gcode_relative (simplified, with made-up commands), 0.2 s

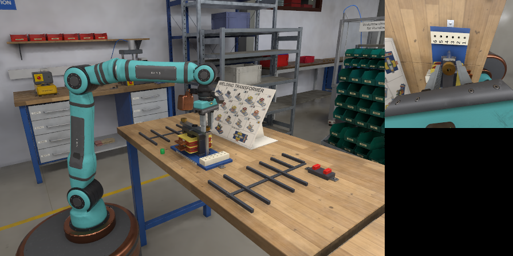R 380 -552 145, 0 0 -100, -100 -3 0, 36. Base. Camera -443 -1233 495, 70 65 -31, 67 -74 -3

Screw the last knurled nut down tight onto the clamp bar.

G91 G1 X0.1 Y0.1 Z0.0 A-0.3 B0.4 C0.6 S35.8
